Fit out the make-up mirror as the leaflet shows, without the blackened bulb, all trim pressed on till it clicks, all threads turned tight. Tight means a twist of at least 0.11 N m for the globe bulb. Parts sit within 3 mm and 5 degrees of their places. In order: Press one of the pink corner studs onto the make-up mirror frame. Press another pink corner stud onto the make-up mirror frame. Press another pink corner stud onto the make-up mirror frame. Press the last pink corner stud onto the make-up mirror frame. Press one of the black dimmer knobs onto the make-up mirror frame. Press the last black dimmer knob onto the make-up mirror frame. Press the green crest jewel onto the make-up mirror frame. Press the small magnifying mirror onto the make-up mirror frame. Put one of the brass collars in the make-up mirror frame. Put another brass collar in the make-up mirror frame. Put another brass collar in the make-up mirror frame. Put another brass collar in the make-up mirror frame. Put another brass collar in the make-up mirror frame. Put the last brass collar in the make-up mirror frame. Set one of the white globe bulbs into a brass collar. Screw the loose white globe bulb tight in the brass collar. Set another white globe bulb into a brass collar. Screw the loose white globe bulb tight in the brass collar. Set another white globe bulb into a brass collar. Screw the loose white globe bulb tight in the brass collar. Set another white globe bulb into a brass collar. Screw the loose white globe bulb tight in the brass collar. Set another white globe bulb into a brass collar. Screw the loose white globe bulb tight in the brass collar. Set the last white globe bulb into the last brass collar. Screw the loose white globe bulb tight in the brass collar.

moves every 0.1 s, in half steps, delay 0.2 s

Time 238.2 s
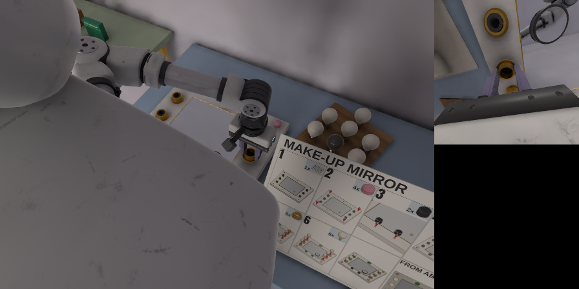C556 R513683362499600500415499552033e426607376

R500510500
R500510500
R500510500
R500510500
R500508500
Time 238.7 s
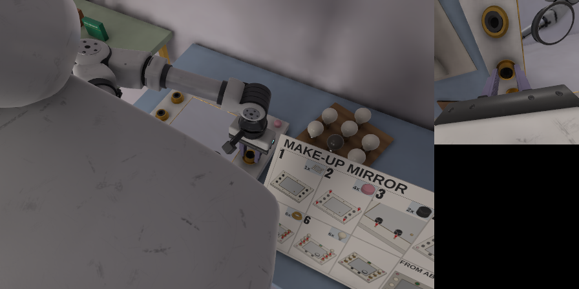C556 R513686362499600500415500552033e427608376

hold
R500500500
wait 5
R498500501500500500528
hold
R500500500
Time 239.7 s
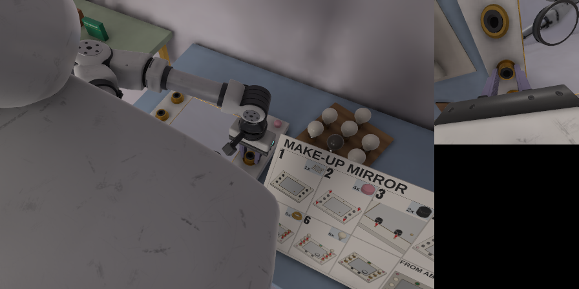C556 R513687362499600500415500552033e427609376

hold
hold
hold
R500498500
R500488500
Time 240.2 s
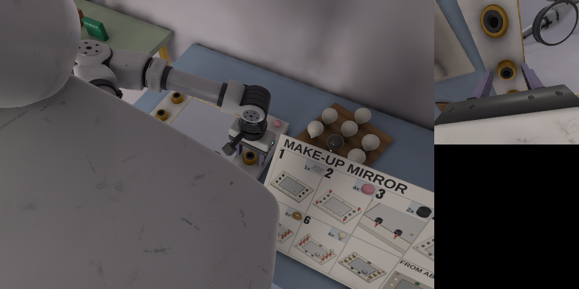C556 R513687362499600500415500552061e427609376

R501474502500494500500
R505456508500472500500
R517446520500448500500
R538452542499436498500
R556464559499436498500
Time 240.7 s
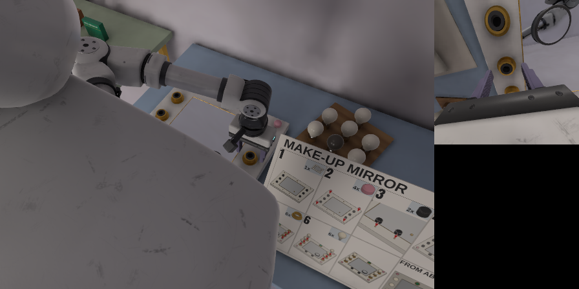C556 R514680363500600500408500540061e427605376

R570474567500436500500
R576476566500436500500
R583478557500436500500
R586480550502436499500e581500520
R594486541502436499500e589506518
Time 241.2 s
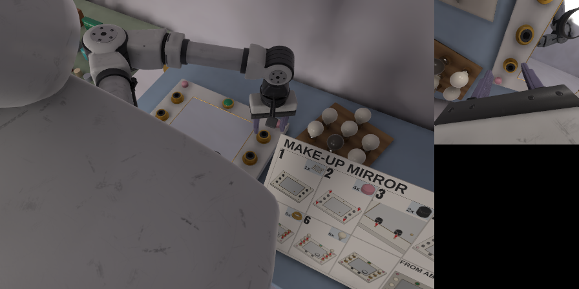C556 R530672379499600499402499482061e443603382

R597490531502436499500
R602496519501436497500
R601502507501436497500
R602506497502438499500
R601508489502438499500
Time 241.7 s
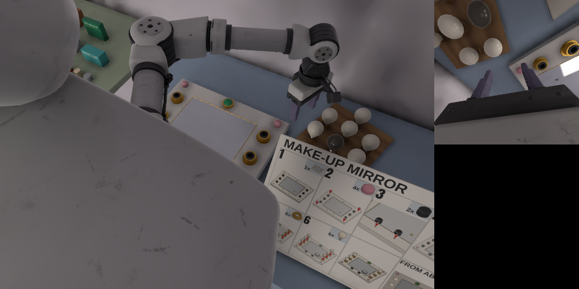C556 R553669387500600499425499434061e463603385

R594508481502436499500
R582510477501438497500
R564510479501444497500
R548510482500454500500
R530508488500470500500
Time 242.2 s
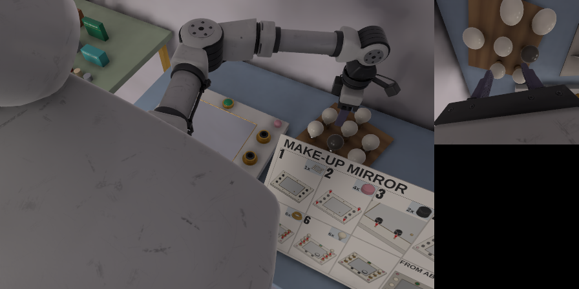C556 R580671384500600500478500402061e491605381

R517506494500486500500
R506502499502494499500
hold
hold
hold
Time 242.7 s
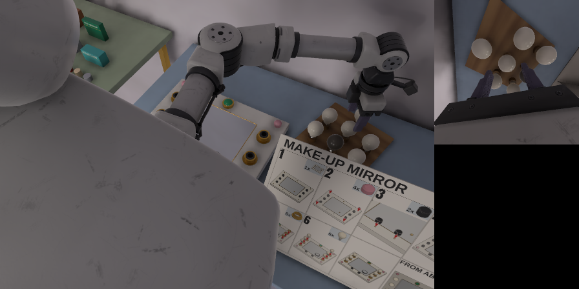C556 R585673381500600500498500400061e496606380

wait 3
R499512498
R497524499
R497540499
R498548501
R500546500
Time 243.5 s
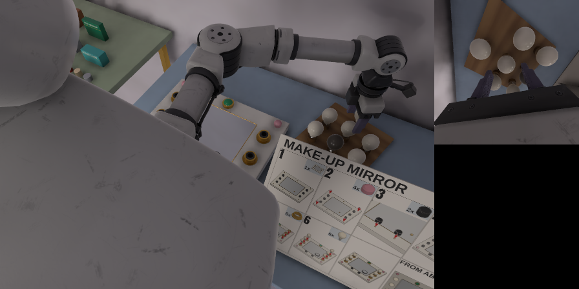C556 R585675381500600500498500400061e496607380

R500538500
R500526500
R500516500
hold
R500502500
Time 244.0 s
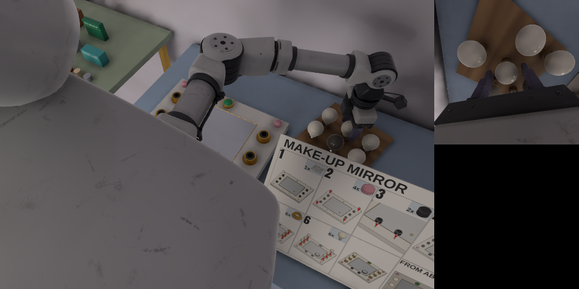C556 R585686381500600500498500400061e496612380

hold
hold
R500500500499500498480
hold
hold
hold
